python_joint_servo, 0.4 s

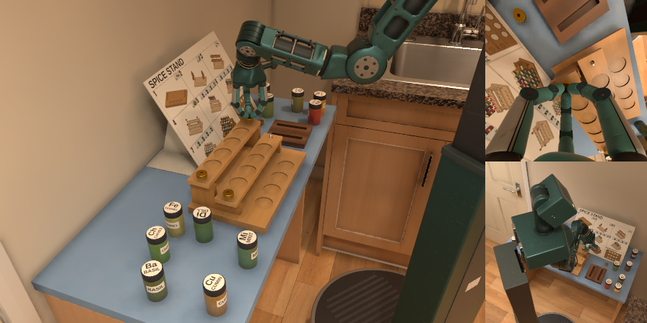R joints -52 21 85 -38 -93 -113, 399 306 132, 0 1 -100, -93 36 0, 7, tips 0 -12 152, 10 6 152, -10 6 152. Torso joints 829. Base. Camera -497 797 680, 73 -38 -57, -48 -88 -3
arm.servo_j([-0.915, 0.374, 1.492, -0.661, -1.619, -1.972])
arm.gripper.move(0.007)
arm.move_thumb(0.000, -0.012, 0.152)
arm.move_index(0.010, 0.006, 0.152)
arm.move_middle(-0.010, 0.006, 0.152)
torso.move(0.829)
base.move(0.000, 0.000, 0.000)

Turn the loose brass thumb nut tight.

arm.servo_j([-0.925, 0.442, 1.396, -0.723, -1.799, -1.721])
arm.gripper.move(0.009)
arm.move_thumb(0.000, -0.013, 0.152)
arm.move_index(0.011, 0.006, 0.152)
arm.move_middle(-0.012, 0.007, 0.153)
